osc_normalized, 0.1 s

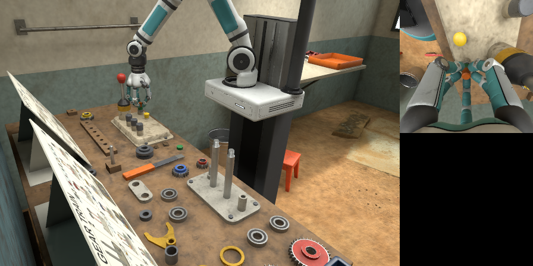R 394 -293 82, 0 0 -100, 45 -89 0, 22, tips 0 -19 145, 17 -5 145, 10 15 145, -11 16 146, -17 -7 145. Base. Camera 892 885 572, -52 -73 -45, -82 57 4

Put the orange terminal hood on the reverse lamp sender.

[0.000, 0.000, 0.000, 0.000, 0.000, 0.000, 0.57, 0.000, 0.000, 0.000, 0.000, 0.000, 0.000, 0.000, 0.000, 0.000, 0.000, 0.000, 0.000, 0.000, 0.000, 0.000, 0.000, 0.000, 0.000]
